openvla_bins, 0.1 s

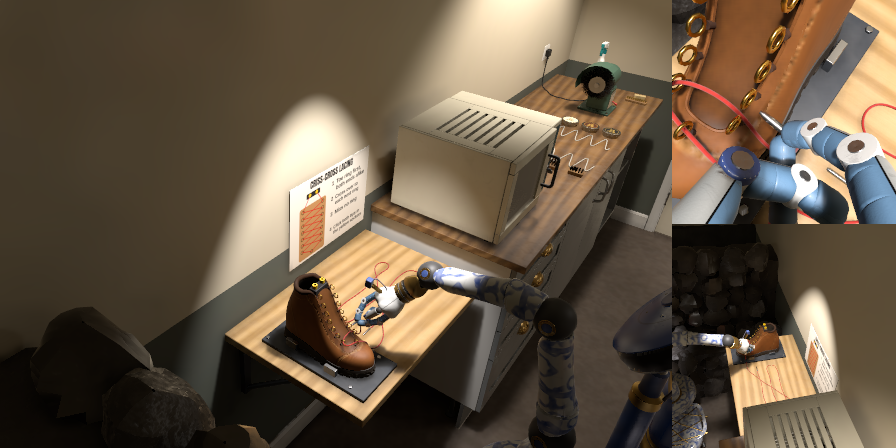R 66 267 1653, -73 53 44, 37 -24 90, 12, tips 0 28 101, 4 4 146, -7 3 146. Base. Camera 2038, 5 -84 -54

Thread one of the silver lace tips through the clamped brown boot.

128 127 127 124 125 128 0 128 128 128 128 128 128 128 128 128 128 128 128
